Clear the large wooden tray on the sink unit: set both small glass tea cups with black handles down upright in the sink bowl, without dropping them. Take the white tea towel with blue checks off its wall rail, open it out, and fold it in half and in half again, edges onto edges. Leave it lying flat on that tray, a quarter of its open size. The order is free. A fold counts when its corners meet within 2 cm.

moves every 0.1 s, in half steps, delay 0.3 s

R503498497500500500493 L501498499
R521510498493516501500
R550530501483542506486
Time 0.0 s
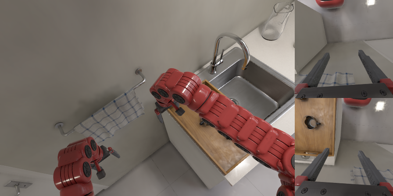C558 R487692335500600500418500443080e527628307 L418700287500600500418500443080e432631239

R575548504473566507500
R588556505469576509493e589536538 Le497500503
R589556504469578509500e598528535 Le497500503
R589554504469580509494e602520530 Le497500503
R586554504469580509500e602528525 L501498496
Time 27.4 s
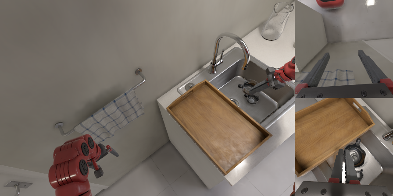C558 R586714369443582505509500600005e613646318 L418694287500600500418500443080e432626239

R497556494e497562500 L500556497e499556504
R497564494e494572500 L499566496e500562503
R499562496e496568501 L499564496e500560503
R500558497e496564501 L499560496e500558503
R500554497e496560501 L500556497e500558506
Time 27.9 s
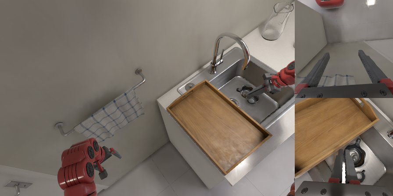C558 R587723369443582505510500600005e614654318 L418703287500600500418500443080e432635239

R501552496e499558501 L501556496e500558506
R499552496e499556501 L500554497e500558506
R499552496e499554501 L500554497e499556504
R499552496e499556501 L500554497e499556504
R501552496e499556501 L500554497e500556503
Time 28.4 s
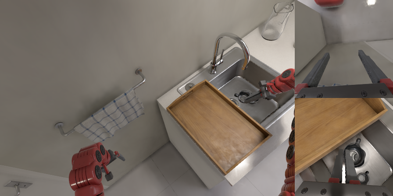C558 R587738369443582506510500600005e613669318 L418718287500600500418500443080e432648239

R500552497e499558501 L500554497e500556503
R499552496e499558501 L500554497e500556503
R499554496e499558501 L500556497e499558504
R499554496e499556501 L499554496e499558504
R500556497e499560501 L499558496e500558503
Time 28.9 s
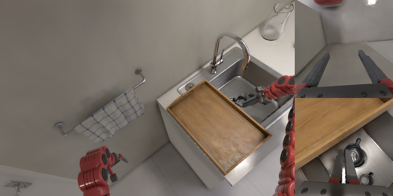C558 R587750369443582506510500600005e613681318 L418731287500600500418500443080e432660239

R499552496e497558500 L500556497e500556503
R499554496e497560500 L500556497e500558503
R499554496e499558501 L500554497e500558503
R500554497e499558501 L500554497e500558503
R500552497e499558501 L500556497e500558503
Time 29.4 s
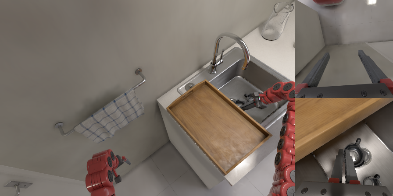C558 R586763369443582505510500600005e613694318 L418743287500600500418500443080e432673239

R500552497e499556501 L500554497e500556503
R499552496e499556501 L500554497e500556503
R499550496e499554501 L500552497e500556503
R499544496e500550500 L500548497e499554504
R500538497e503540500 L499540496e499548504
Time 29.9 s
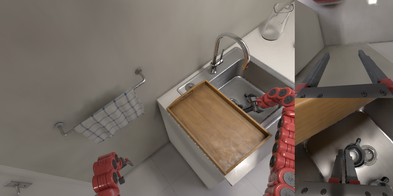C558 R587776369443582506510500600005e613706318 L418756287500600500418500443080e432685239

R500528497e500532500 L499530496e496536504
R499518496e499524501 L499518496e497524503
L500508497
hold
hold
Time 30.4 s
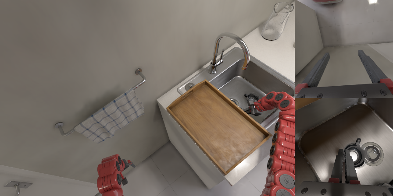C558 R587785369443582506510500600005e614716318 L418765287500600500418500443080e431696239

hold
hold
R500498497
R500502497e499494501
R500506497e497498503 Le497500503
R499506496e496504501
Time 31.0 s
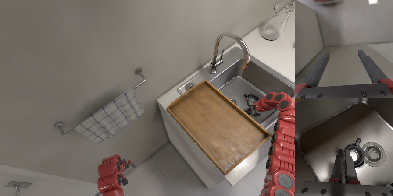C558 R586786369443582505509500600005e614718318 L418766287500600500418500443080e432698239

R499506496e493516501
R500508494e493520499
R499508496e491518497
R497508494e491516497
R499496496e497502503 L500498497
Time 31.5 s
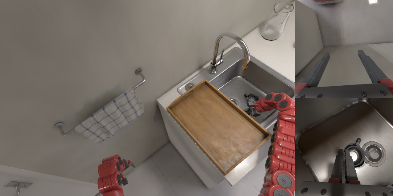C558 R587787369443582505510500600005e613718319 L418766287500600500418500443080e431698239

hold
hold
hold
hold
hold
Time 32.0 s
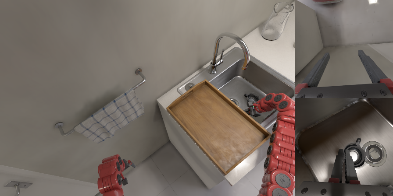C558 R587788369443582505509500600005e613719319 L418766287500600500418500443080e432698240

R499496496501500501511
hold
hold
hold
hold
hold
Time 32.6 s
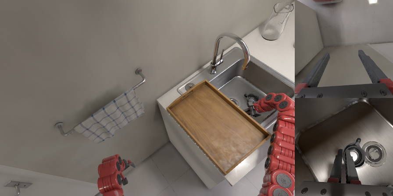C558 R587788369442581506509500600015e613719319 L418766287500600500418500443080e432698240

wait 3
R497498494
hold
hold
R500496497501502499500
hold
hold
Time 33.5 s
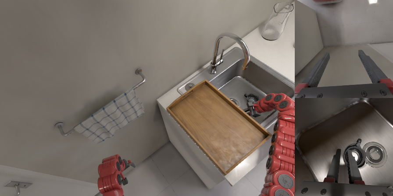C558 R586788368442581505509500600016e614717319 L418766287500600500418500443080e432698240

R501492496 L500494497
R501482496e497500500 L500484497e500486503
R500470497 L500472497
R499458496e496472501 L500460497e499464504
R499450496500500500500e497460503 L500452497e499454504
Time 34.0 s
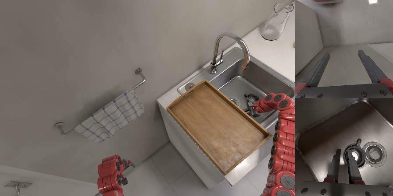C558 R586787368443582506510500599016e614715318 L418765287500600500418500443080e431698239

R500438497e496448501 L500438497e499440504
R499436496e497444503 L500436497e499438504
R499436496e499444501 L500436497e499440504
R499436496e499446501 L500440497e499442504
R500440497e497450503 L500442497e500442503
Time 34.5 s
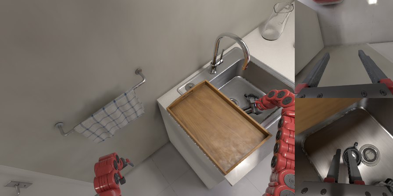C558 R586778368443582506510500599016e614707318 L418756287500600500418500443080e431690240

R500438497e497448503 L500440497e500442503
R499440496e496450501 L500440497e499442504
R499440496e497448500 L500440497e499442504
R499442496e497450500 L500442497e499442504
R500442497e497452500 L500444497e499442504
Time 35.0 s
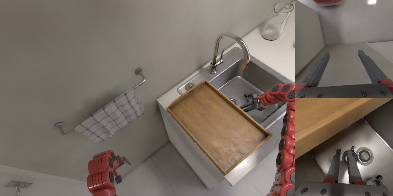C558 R586764368443582506510500600016e614694319 L418743287500600500418500443080e431677240

R500438497e497448503 L500442497e499442504
R499440496e496450501 L499442496e500442503
R499438496e497448500 L499440496e499442504
R499440496e497450500 L499442496e499442504
R499440496e497452500 L500442497e499444504
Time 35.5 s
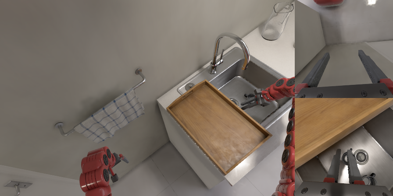C558 R586752369443582506510500599016e614681318 L418730287500600500418500443080e431664240

R499440496e496450501 L500442497e499442504
R499442496e496450501 L500442497e499442504
R499444496e496452501 L500444497e500444503
R499450496e496462501 L500450497e500448503
R499458496e496472501 L499462496e501458504
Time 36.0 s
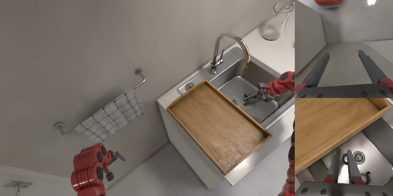C558 R586741368443582506510500600016e614669318 L418719287500600500418500443080e431652239

R500472497e496488501 L499474496e500470503
R500484497
hold
hold
L500496497
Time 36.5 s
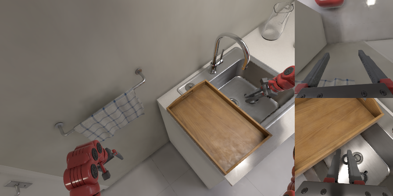C558 R586731368442582506510500600016e614660318 L418710287500600500418500443080e432642240

hold
hold
R463494503507490507500 L489524523520502486497
R427492512517482514500 L481552548538504473494
R394492516524476518500 L469574565554504469500
R387488518530476518503e475530497 L467580568558504473497
